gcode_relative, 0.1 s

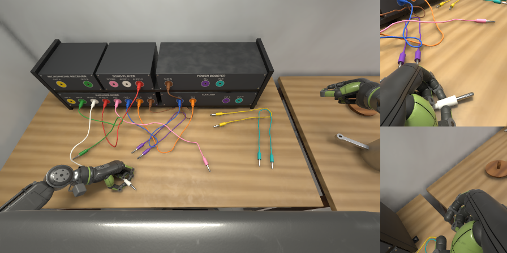R 462 -429 262, 54 52 -67, 56 -81 -18, 14, tips 17 27 106, 17 68 108, 6 44 74, -10 40 66, -22 39 59. L 233 236 -4, -29 -44 -85, -83 56 -1, 3, tips 19 -31 106, 19 -54 107, 6 -44 68, -10 -40 60, -21 -39 54. Base. Head 0 58. Camera 88 -1 641, 53 0 -85, 0 -100 0

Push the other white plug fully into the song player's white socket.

T1 G91 G1 X0.0 Y0.0 Z0.0 A0.0 B0.0 C0.0 S14.3
T2 G91 G1 X-0.3 Y0.2 Z1.0 A0.0 B0.0 C0.0 S0.3
T2 M100 (thumb) 0.1 -5.5 -2.2
T2 M100 (index) 1.1 3.9 -3.0
